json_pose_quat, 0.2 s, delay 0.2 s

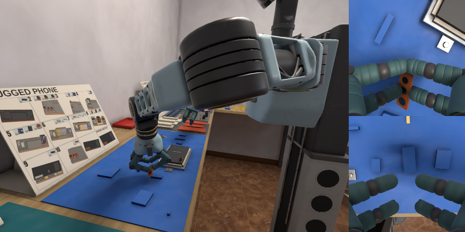R 363 -228 86, 26 -1 -97, -2 -100 0, 17, tips 19 -17 109, 19 17 109, -19 17 110, -19 -18 109. L 415 168 30, -1 -31 -95, -90 -41 15, 0, tips 19 5 108, 19 -6 108, -19 -13 109, -19 10 105. Base. Camera 238 708 326, 20 -96 -21, -97 -21 6
{"right": {"position": [0.363, -0.228, 0.086], "rotation": [0.001, 0.991, -0.012, 0.131], "gripper": 0.017, "thumb": [0.019, -0.017, 0.109], "index": [0.019, 0.017, 0.109], "middle": [-0.019, 0.017, 0.110], "ring": [-0.019, -0.018, 0.109]}, "left": {"position": [0.415, 0.168, 0.030], "rotation": [0.137, 0.837, -0.524, 0.077], "gripper": 0.000, "thumb": [0.019, 0.005, 0.108], "index": [0.019, -0.006, 0.108], "middle": [-0.019, -0.013, 0.109], "ring": [-0.019, 0.010, 0.105]}, "base": [0.000, 0.000, 0.000]}

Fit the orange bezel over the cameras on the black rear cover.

{"right": {"middle": [-0.019, 0.018, 0.110]}, "left": {"position": [0.401, 0.147, 0.045], "rotation": [0.081, 0.969, -0.200, 0.125], "thumb": [0.019, 0.000, 0.105], "index": [0.019, 0.001, 0.103], "middle": [-0.019, -0.006, 0.103], "ring": [-0.019, 0.005, 0.104]}}
